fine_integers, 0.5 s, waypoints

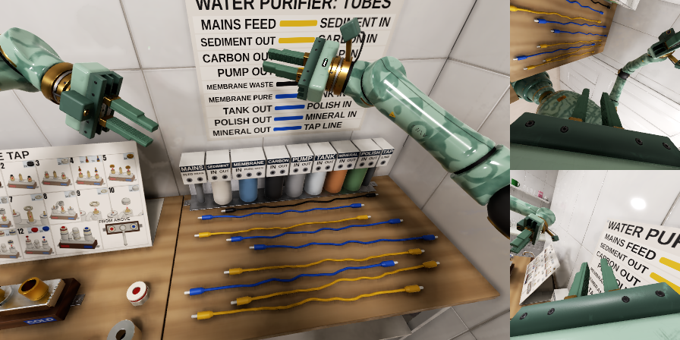R 653 -81 461, 45 89 10, 71 -42 57, 22. L 514 153 383, -29 -82 -49, 5 -52 85, 22. Base. Head -5 39. Camera 165 -7 571, 77 -6 -63, -8 -100 0
65256,-8124,46110,-12398,-14232,-20308,2180,51352,15254,38264,20979,-1175,-3403,2189,0,0,0,-817,6815

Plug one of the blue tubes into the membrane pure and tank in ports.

61314,-10144,38938,-14447,-19810,-14713,2180,48161,16236,36213,22858,-6827,-3657,2189,1,0,1,-836,6840
